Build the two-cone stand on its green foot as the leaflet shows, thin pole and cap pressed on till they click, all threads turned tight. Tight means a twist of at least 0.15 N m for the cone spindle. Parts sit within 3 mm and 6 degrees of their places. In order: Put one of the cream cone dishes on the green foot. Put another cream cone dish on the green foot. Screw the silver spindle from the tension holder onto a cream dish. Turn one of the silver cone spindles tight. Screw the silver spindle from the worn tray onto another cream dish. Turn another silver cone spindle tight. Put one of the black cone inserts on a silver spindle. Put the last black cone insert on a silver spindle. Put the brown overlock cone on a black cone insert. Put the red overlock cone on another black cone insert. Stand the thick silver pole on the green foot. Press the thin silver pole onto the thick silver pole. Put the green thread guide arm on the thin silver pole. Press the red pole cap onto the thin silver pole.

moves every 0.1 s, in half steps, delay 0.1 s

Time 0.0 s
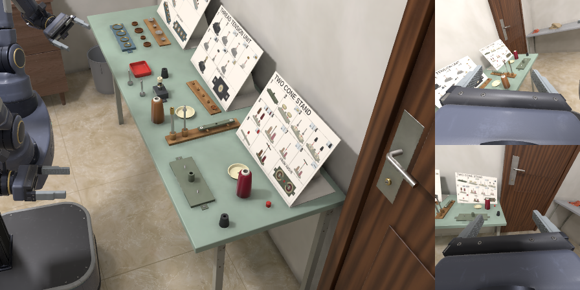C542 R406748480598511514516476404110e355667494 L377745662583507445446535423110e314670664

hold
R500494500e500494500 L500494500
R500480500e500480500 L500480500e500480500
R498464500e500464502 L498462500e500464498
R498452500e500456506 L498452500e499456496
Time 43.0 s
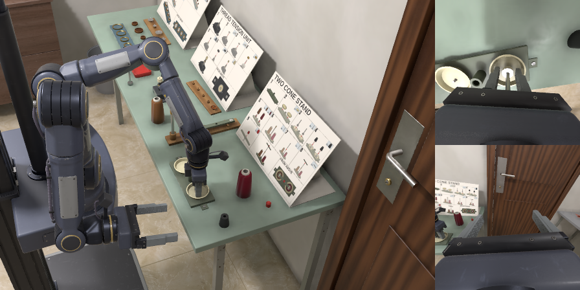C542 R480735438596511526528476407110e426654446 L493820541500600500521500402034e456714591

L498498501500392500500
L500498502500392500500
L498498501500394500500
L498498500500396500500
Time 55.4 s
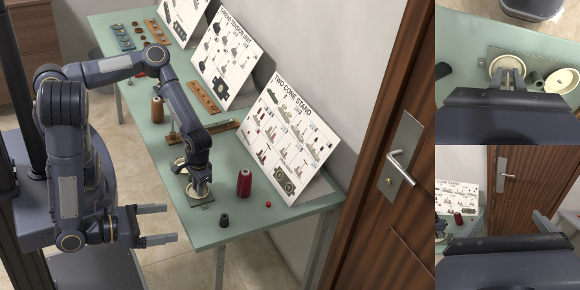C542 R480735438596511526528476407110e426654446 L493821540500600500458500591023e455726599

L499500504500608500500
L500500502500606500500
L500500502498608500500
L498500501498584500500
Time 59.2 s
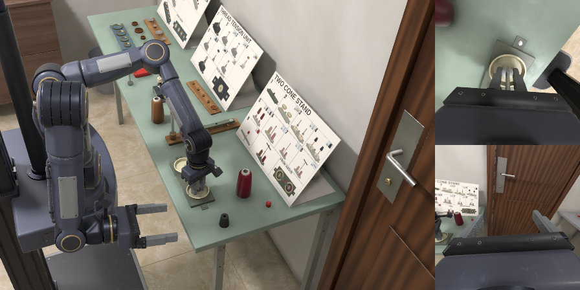C542 R480735438596511526528476407110e426654446 L493821541499600500426499433023e456720595

L500498500500544498500
L500498500500580500500
L498498500500598500500
L498498500500600500500
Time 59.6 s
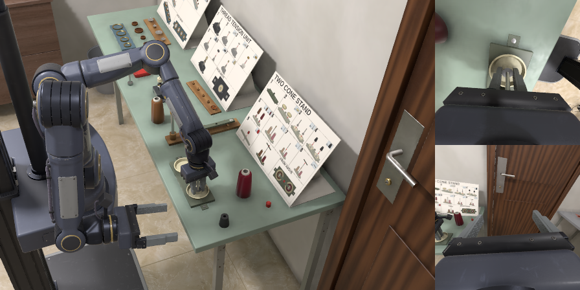C542 R480735438596511526528476407110e426654446 L493821541500600500409500459023e456721596

L498498500498602500500
L498498500498604500500
L498498500500606500500
L496498499500606500500
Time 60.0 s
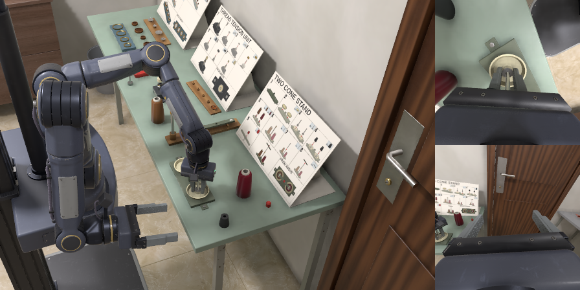C542 R480735438596511526528476407110e426654446 L493821541500600500405500532023e455724597

L496498501500604500500
L496498501498602500500
L496498501498604500500e498516510
L496498501500602500500
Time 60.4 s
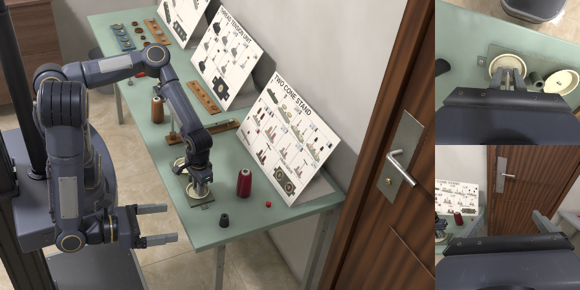C542 R480735438596511526528476407110e426654445 L493821541500600500454500589023e455726599

L496498501500602500500
L495498503500602500500
L497498503500604500500
L497498503500598500500
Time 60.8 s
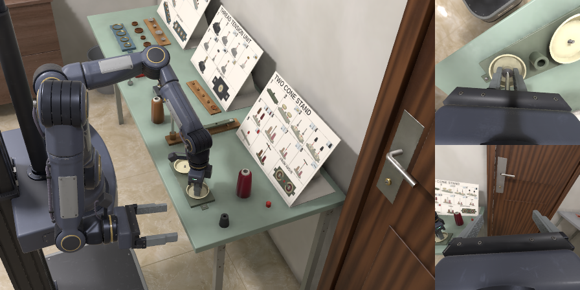C542 R480735438596511526528476407110e426654446 L493821540500600500527500596023e455728600

L500500502500562498500
L500500502500524498500
hold
hold
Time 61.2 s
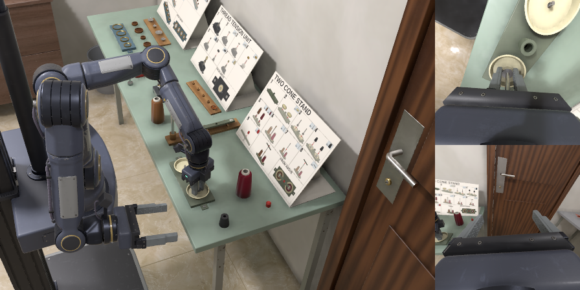C542 R480735438596511526528476407110e426654446 L493821541500600500568500573023e455729600

L498500501500500500511
hold
hold
hold
L498498500
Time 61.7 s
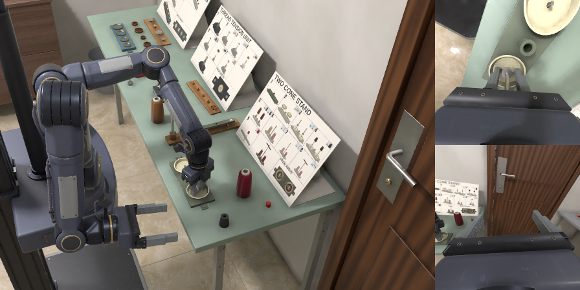C542 R480735438596511526528476407110e426654446 L493821541500600500568500573034e455729600

hold
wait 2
L498486501
L498470501
L498448501500496500500
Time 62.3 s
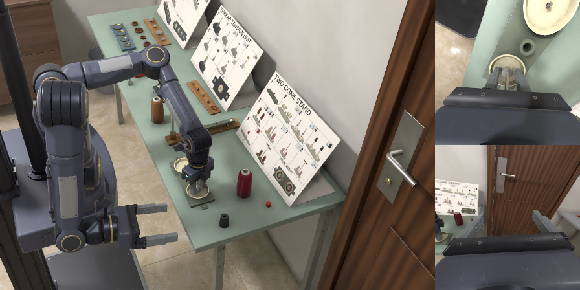C542 R480735438596511526528476407110e426654446 L493819541500600500568500573034e455728600

L495434503500492500500
L491436510500484500500
L486446515500474500500
L480460524500468500500e483476529
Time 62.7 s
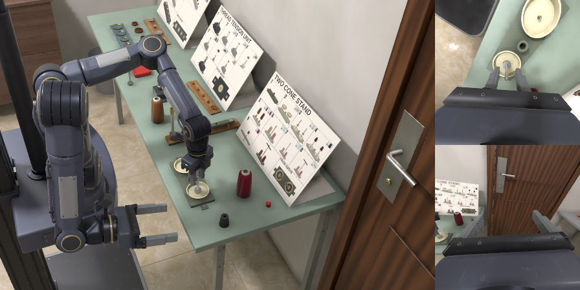C542 R480735438596511526528476407110e426654446 L492807542500600500561500579034e453720603

L474470531500464500500
L468478537500462502500
L465482541500462502500
L463486542500462500500
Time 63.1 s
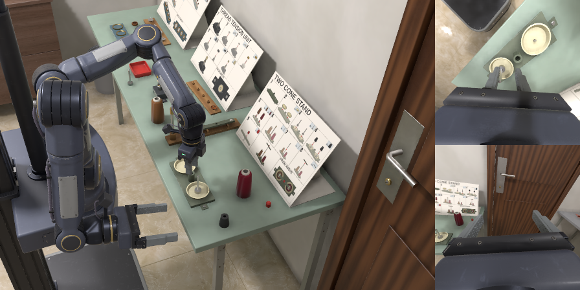C542 R480735438596511526528476407110e426654446 L487801549500600500538500593034e448715610

L460488544500462500500
L460490546500462500500
L459492547500462500500
L459492547500462500500
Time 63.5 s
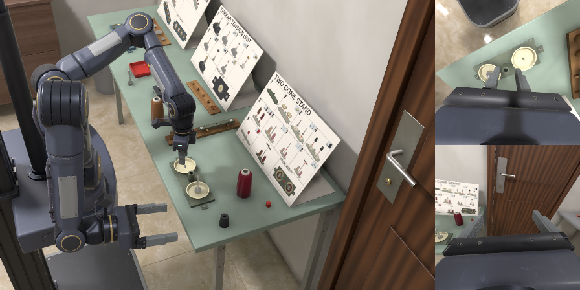C542 R480735438596511526528476407110e426654446 L479799558500600500510500599034e442709618

L459492549500462502500
L460492546500462502500
L459492547500462500500
L459492547500462500500
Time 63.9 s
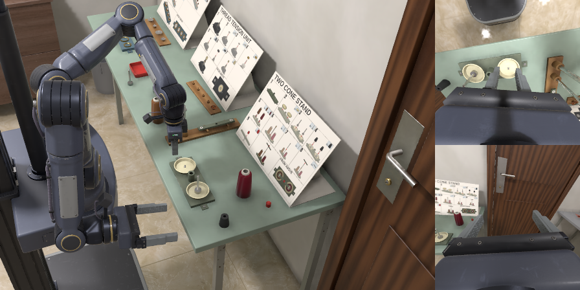C542 R480735438596511526528476407110e426654446 L470797569500600500481500598034e433704626

L459492547500464500500
L459492547500464500500e450478529
L459492549500462500500e448480528
L459492547500462500500e449480522
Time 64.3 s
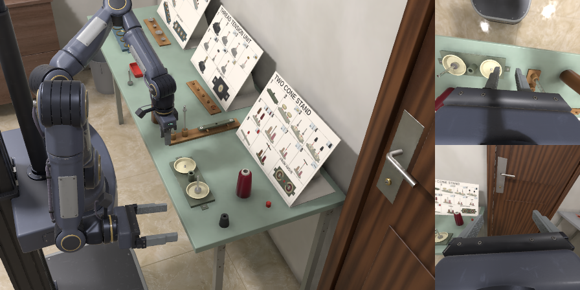C542 R480735438596511526528476407110e426654446 L462796579500600500454500589034e422698632

L459492547500462500500
L457492547500462500500
L459492547500462500500
L460492546500462502500
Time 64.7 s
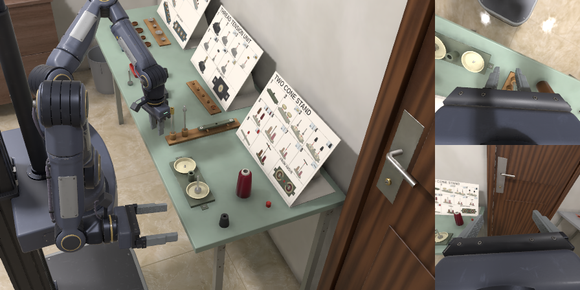C542 R480735438596511526528476407110e426654446 L454794590501600500431501572034e410693637

L459492547500462502500
L463494550502462500500
L463494548500462500500
L465494551500462500500
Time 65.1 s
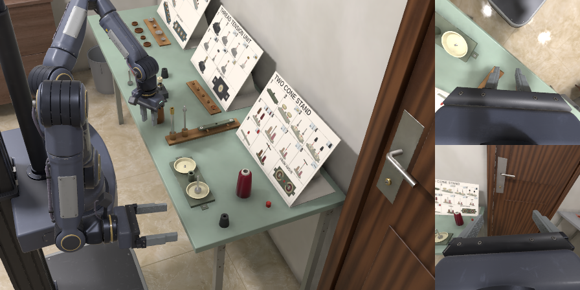C542 R480735438596511526528476407110e426654446 L446793600500600500413500550034e399687639

L466494551500462500500
L468494552500462500500
L470496552500462500500e453486497
L472496553500462500500e458490496
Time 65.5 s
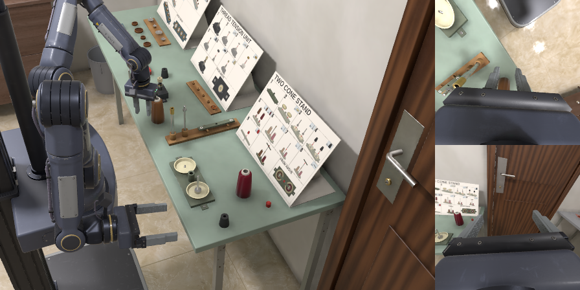C542 R480735438596511526528476407110e426654446 L439792612500600499403500523034e387682638

L474496555502462500500e462488495
L476496554502462500500
L478498556500462500500
L480498557500462500500
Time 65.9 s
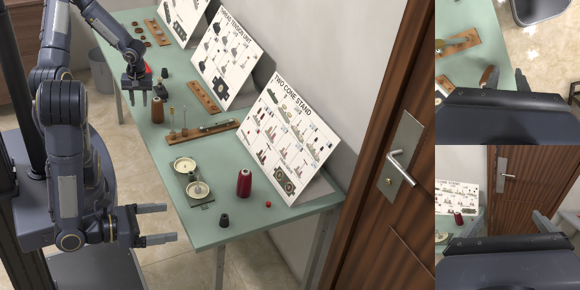C542 R480735438596511526528476407110e426654446 L434791623500600500400500494034e379680637

L481498557500464500500
L481500559500464500500
L481500559500462500500
L483498558500462500500
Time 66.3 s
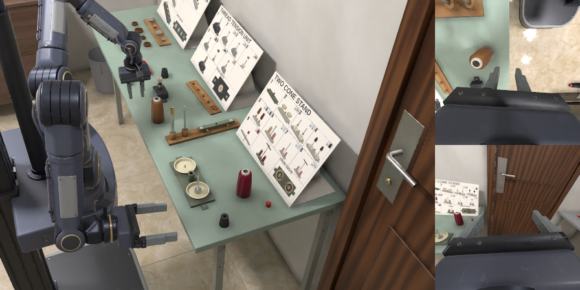C542 R480735438596511526528476407110e426654446 L430791636500600499406500467034e374679637

L483498560502462500500
L482500562502462500500
L483500558500462500500
L481500557500462500500
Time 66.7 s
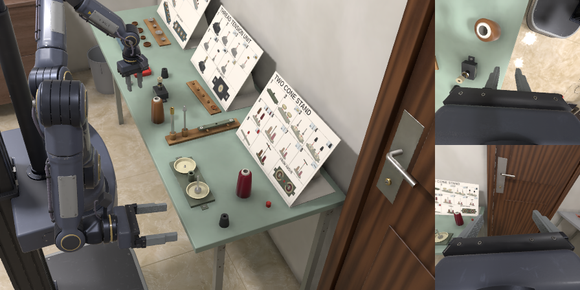C542 R479735438596511526528476407110e426654446 L427791649500600500419500442034e371680637

L481498559500462500500
L483498558500462500500
L483498560502462500500
L483500558502464500500
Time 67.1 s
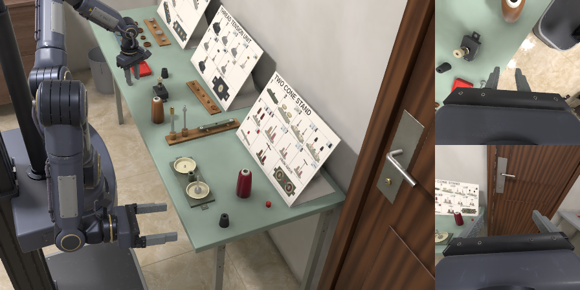C542 R479735438596511526528476407110e426654446 L424791662500600499439499421034e369682638

L483500560500462500500
L483498558500462500500
L483498560502462500500
L483500560502462500500
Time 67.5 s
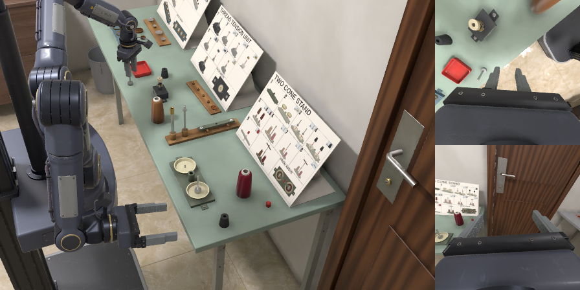C542 R479735438596511526528476407110e426654446 L421791675500600499464499407034e369685640

L483500558500462500500
L484502556500462500500
L484502554502462500500
L485504552502462500500
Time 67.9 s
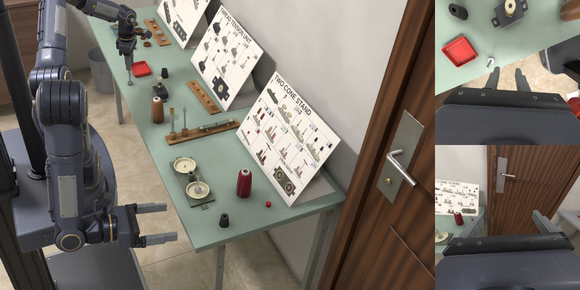C542 R479735438596511526528476407110e426654446 L417792688500600499492499400034e370689643

L486508548500462498500
L487514544500462498500
L488518538502464500500
L492524531502466500500
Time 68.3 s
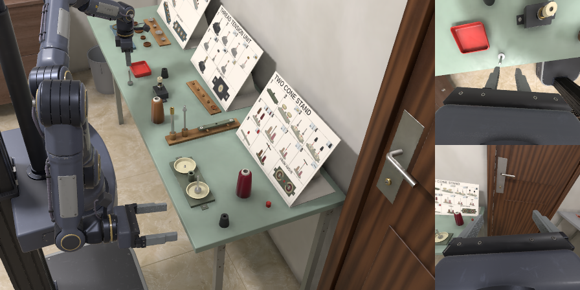C542 R479735438596511526528476407110e426654446 L415794698500600499521499402034e371695646

L492532523500470500500
L495530511500482500500
L499522504502490500500
L500512500
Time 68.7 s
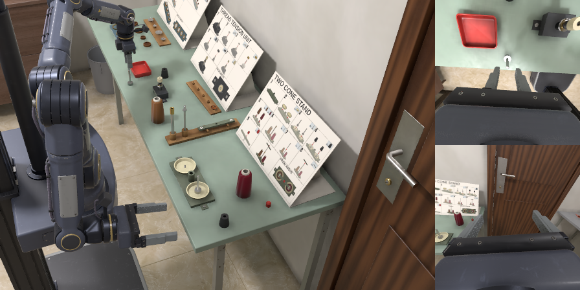C542 R479735439596511526528476407110e426654446 L414801703500600499538499407034e373701649

hold
hold
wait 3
L499498496
hold
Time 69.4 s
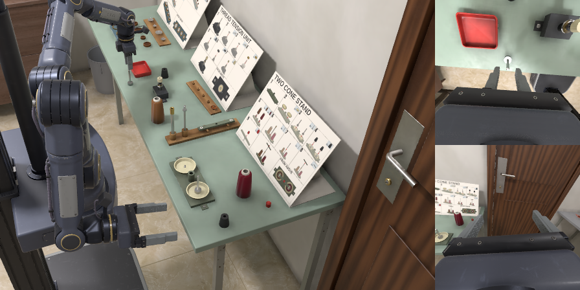C542 R479735438596511526528476407110e426654446 L414802703500600500539500408034e374702650

hold
hold
L498504500
L498514500
L499530498
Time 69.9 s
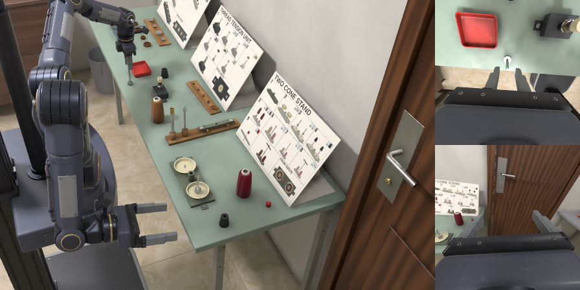C542 R479735438596511526528476407110e426654446 L414802703500600500539500408034e374702650

L499542498
L499546498
L499542498500500498493
L499528498
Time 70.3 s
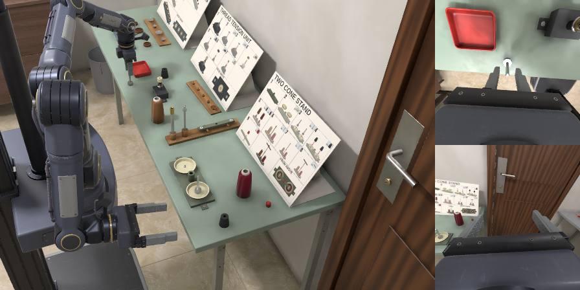C542 R479735438596511526528476407110e426654446 L414811702500600500539500408034e375707651

L498516500500500500500
hold
hold
hold
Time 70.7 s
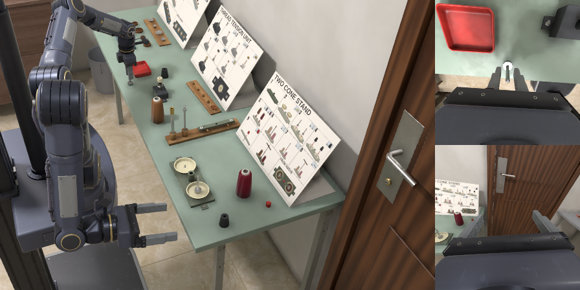C542 R479735438596511526528476407110e426654446 L413815703500600500539500408027e375711652

L499498498500500500473
hold
hold
hold
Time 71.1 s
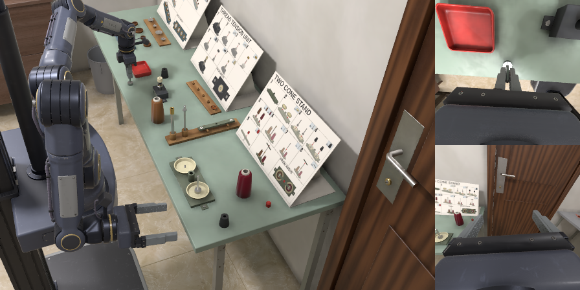C542 R479735438596511526528476407110e426654446 L413815703500600500539500408007e375710652

hold
hold
L501486494500498500500
L503472486500496500500
L506456468500492500500
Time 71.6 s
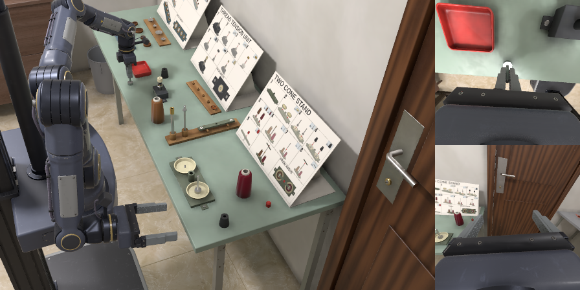C542 R479735439596511526528476407110e426654446 L414814702500600500540500408007e375710652

L511446447500490500500
L517448426500488500500
L521458408500486500500
L523468399500484500500
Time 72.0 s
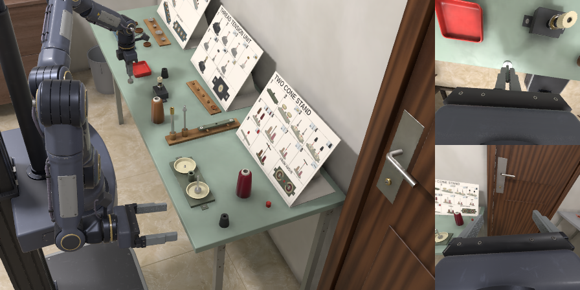C542 R479735438596511526528476407110e426654446 L416804689500600500547500412007e374697648

L524474397498484500500
L524478395498486500500
L524480397500486500500
L523480399500486500500
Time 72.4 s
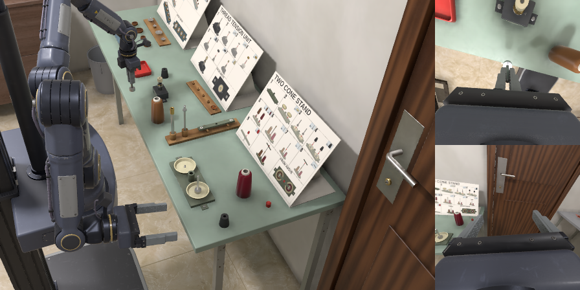C542 R479735438596511526528476407110e426654446 L421799667500600500557500418007e376684640

L524480397498486500500
L524480395498486500500
L526480397500486500500
L529482400500484500500
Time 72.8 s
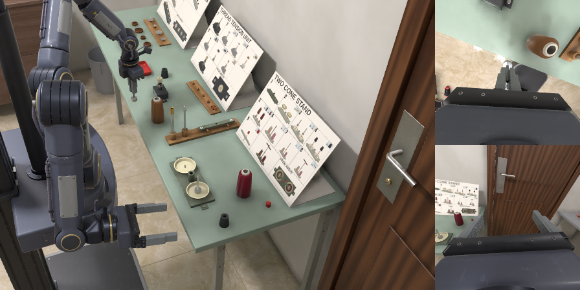C542 R479735438596511526528476407110e426654446 L426795645501600500565500424007e380675633

L535484402498484500500
L541486401498486500500
L547488403500486500500
L552490408500486500500
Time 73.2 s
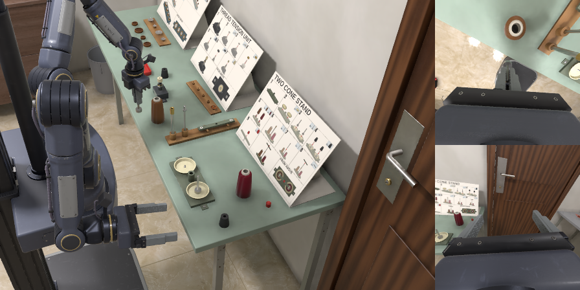C542 R480735438596511526528476407110e426654446 L434792624501600500573500432007e388669626

L557492411498484500500
L562496417498484500500
L568498418500486500500
L570498419500486500500
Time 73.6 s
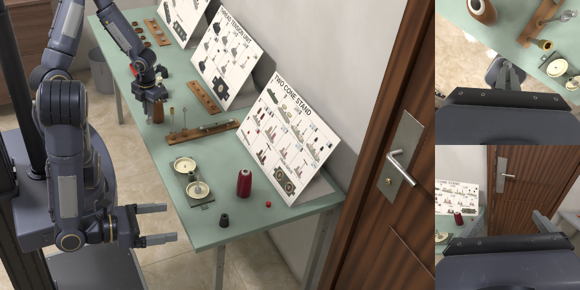C542 R480735438596511526528476407110e426654446 L447790605500600500580500440007e400669622

L571498421500486500500
L571500421498486500500
L571502423498486500500
L571506421500484498500
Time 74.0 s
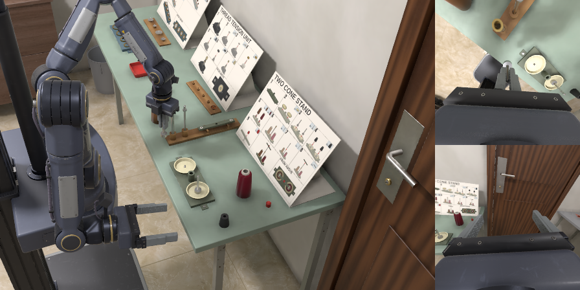C542 R480735438596511526528476407110e426654446 L462791588500600500586500449007e416672615

L567512424500484498500
L558524434500486500500
L546536448500486500500
L529534468499490498500
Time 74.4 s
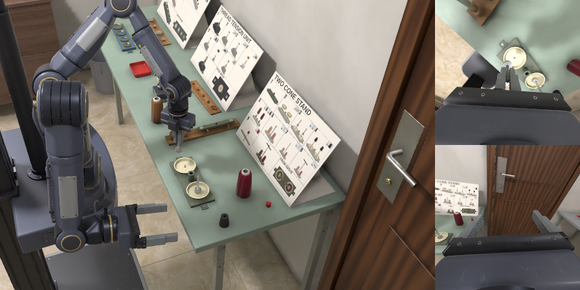C542 R480735438596511526528476407110e426654446 L476795572499600501591501459007e431679605

L512526484499494498500
L503514497
hold
hold
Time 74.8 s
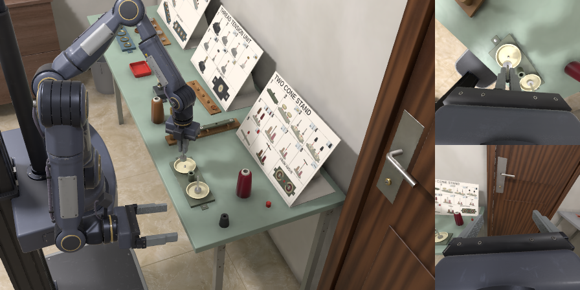C542 R480735438596511526528476407110e426654446 L479800569500600500593500463007e438683602

hold
hold
hold
L497498503
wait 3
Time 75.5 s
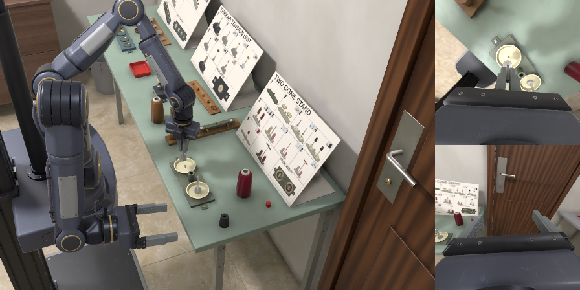C542 R480735438596511526528476407110e426654446 L479800569500600500593500463007e437683602

L500506502
L501514504
L503524505
L503530505
L503530505
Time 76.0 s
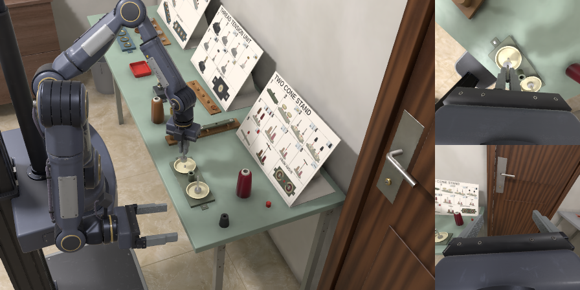C542 R480735438596511526528476407110e426654446 L480803570500600500593500463007e439685602

L501528504
L499522504
L498516501
L498508501
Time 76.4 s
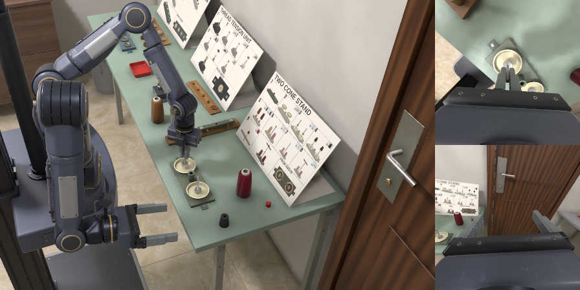C542 R480735438596511526528476407110e426654446 L480809571500600500593500463007e442689601

L498504501
hold
hold
L498502501502546500500e500506506
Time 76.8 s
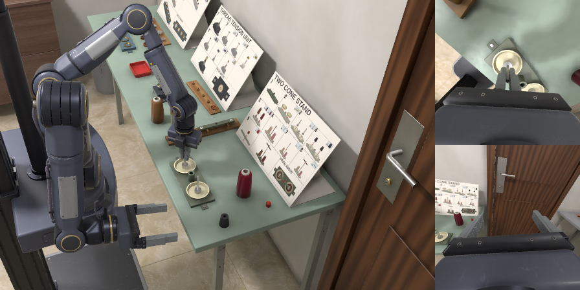C542 R480735438596511526528476407110e426654446 L480810570500600500593500463007e443690601

L498502501502592500500
L498502501500610500500
L498502501500612500500
L498502501500612500500
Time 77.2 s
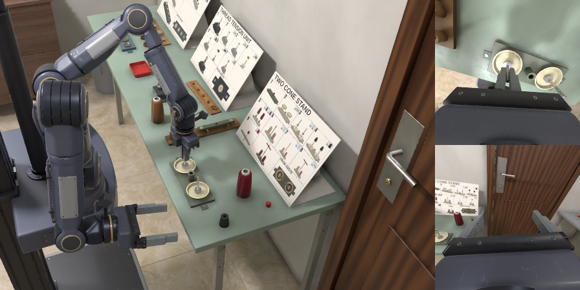C542 R480735438596511526528476407110e426654446 L481810570500600500553500415007e442693605

L495502503500612500500
L495502503500610500500
L497502503500612500500
L497502503500610500500
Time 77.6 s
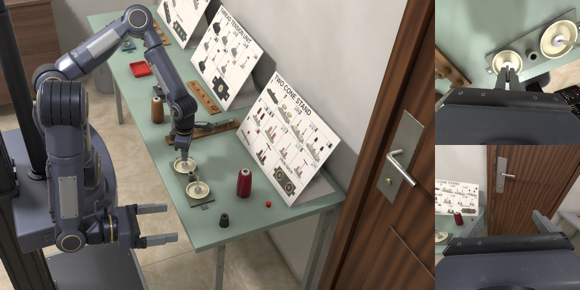C542 R480735438596511526528476407110e426654446 L481810570500600500474500404007e441698612

L497502503502610500500
L497502503502612500500
L497502503500610500500
L497502503502612500500
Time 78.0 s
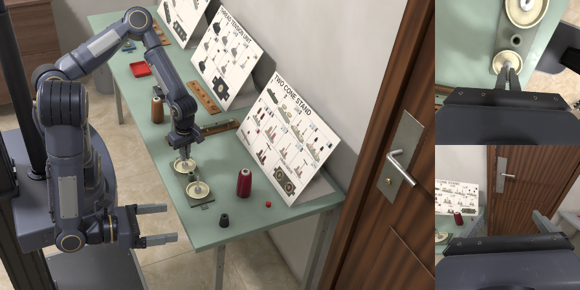C542 R480735438596511526528476407110e426654446 L480811570500600500412500453007e440702616

L497502503502612500500
L497502503500610500500
L497502503500610500500
L497502503502610500500
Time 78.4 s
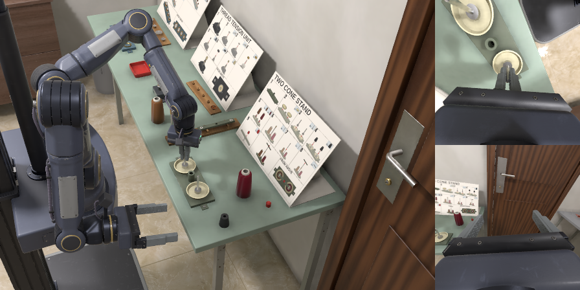C542 R480735438596511526528476407110e426654446 L480811570500600500405500532007e440706619

L497502503502612500500
L497502503500612500500
L497502503500612500500
L497502503502610500500
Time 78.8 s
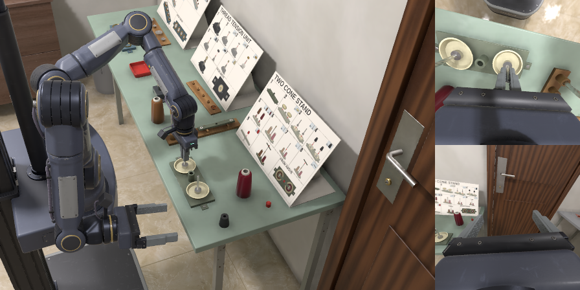C542 R480735438596511526528476407110e426654446 L480811570500600500460500591007e439710622

L497502503502610500500
L497502503500612500500
L497502503500604500500
L498502501502568500500
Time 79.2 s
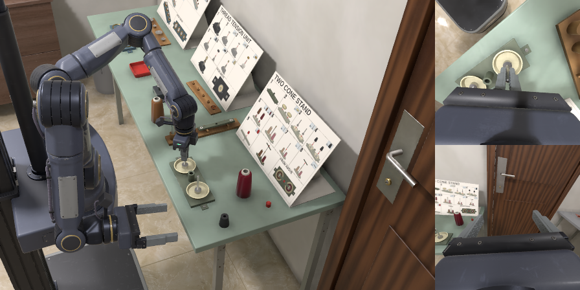C542 R480735438596511526528476407110e426654446 L480811570500600500538500593007e438712623

L498502501502526500500
L497502503500506500500
hold
hold
